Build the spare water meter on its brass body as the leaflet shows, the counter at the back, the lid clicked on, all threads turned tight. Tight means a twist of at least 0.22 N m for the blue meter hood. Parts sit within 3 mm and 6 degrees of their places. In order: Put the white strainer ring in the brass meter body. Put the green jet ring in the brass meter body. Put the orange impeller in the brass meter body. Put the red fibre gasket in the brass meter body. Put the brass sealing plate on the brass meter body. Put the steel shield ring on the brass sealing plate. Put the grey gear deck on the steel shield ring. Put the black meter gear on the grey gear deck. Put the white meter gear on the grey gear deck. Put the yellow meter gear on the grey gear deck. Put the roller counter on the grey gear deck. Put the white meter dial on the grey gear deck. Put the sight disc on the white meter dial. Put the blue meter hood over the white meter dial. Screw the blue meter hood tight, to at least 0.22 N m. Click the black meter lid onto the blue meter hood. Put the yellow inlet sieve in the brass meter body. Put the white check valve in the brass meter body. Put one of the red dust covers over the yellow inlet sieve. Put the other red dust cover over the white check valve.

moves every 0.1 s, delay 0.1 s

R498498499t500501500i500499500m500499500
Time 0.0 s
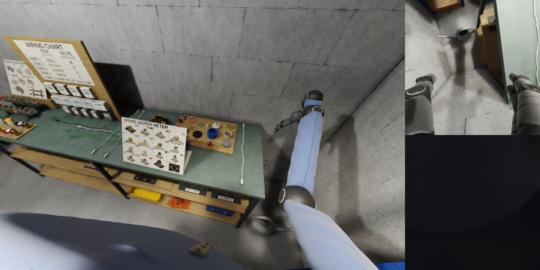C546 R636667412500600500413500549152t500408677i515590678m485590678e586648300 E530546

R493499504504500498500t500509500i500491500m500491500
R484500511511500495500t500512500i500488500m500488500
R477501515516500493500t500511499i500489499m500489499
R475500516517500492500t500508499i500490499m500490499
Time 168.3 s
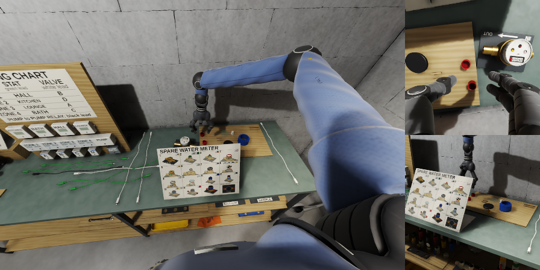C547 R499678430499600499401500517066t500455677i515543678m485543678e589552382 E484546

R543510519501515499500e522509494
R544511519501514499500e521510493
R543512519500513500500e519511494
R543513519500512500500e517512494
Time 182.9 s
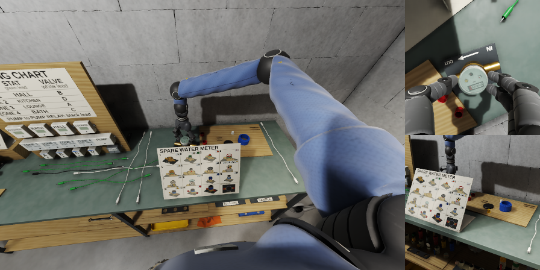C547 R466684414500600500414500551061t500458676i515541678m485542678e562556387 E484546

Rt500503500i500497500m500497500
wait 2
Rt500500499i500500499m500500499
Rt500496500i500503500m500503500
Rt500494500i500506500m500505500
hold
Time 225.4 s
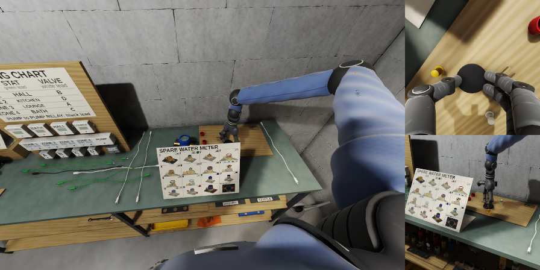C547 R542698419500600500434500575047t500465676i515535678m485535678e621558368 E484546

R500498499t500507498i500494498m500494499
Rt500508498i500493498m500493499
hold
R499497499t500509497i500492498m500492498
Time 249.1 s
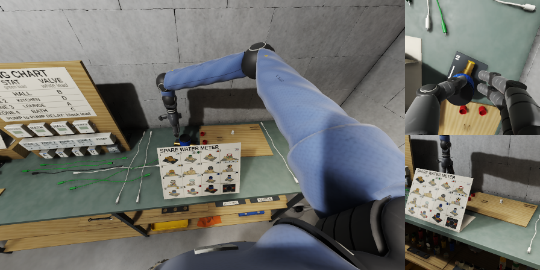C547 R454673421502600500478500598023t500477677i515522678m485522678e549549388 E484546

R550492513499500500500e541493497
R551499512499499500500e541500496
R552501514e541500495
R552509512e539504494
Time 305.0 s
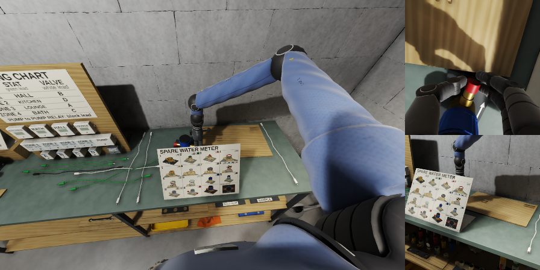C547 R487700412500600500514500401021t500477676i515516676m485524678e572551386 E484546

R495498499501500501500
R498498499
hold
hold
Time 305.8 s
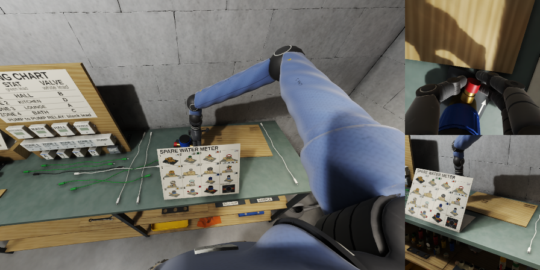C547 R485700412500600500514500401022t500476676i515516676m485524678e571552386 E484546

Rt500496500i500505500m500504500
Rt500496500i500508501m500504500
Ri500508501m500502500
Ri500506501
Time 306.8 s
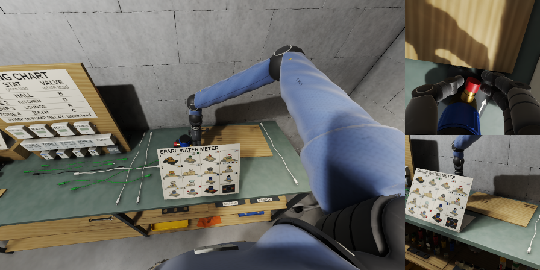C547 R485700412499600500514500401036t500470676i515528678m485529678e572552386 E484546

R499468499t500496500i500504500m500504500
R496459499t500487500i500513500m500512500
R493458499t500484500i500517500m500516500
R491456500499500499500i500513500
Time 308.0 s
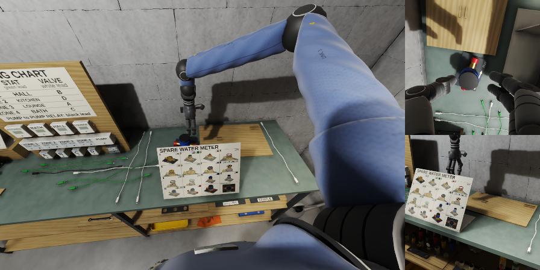C547 R477656413500600500514500401069t500453676i515545678m485545678e572525383 E484546

hold
hold
hold
hold
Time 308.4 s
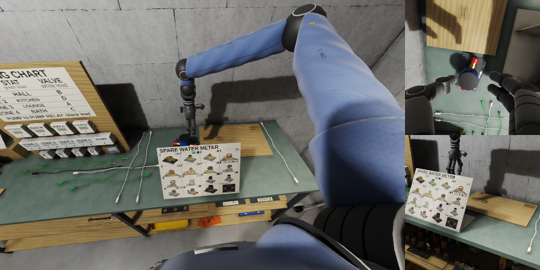C547 R478656413500600500514500401069t500453676i515545678m485545678e572525383 E484546

hold
hold
hold
hold
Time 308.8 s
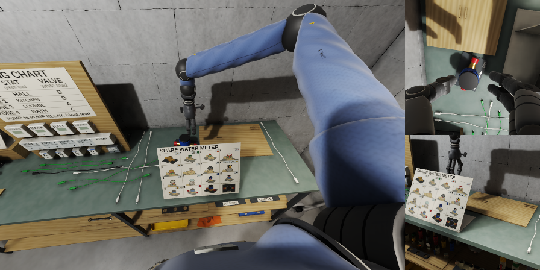C547 R478656413500600500514500401069t500453676i515545678m485545678e572525383 E484546

hold
hold
hold
hold
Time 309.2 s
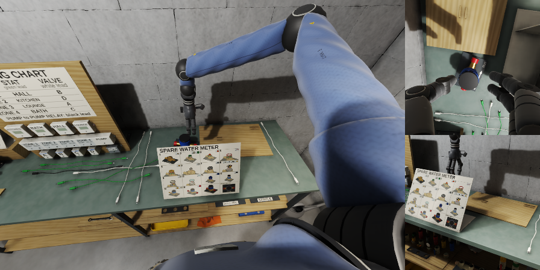C547 R478656413500600500514500401069t500453676i515545678m485545678e572525383 E484546

done
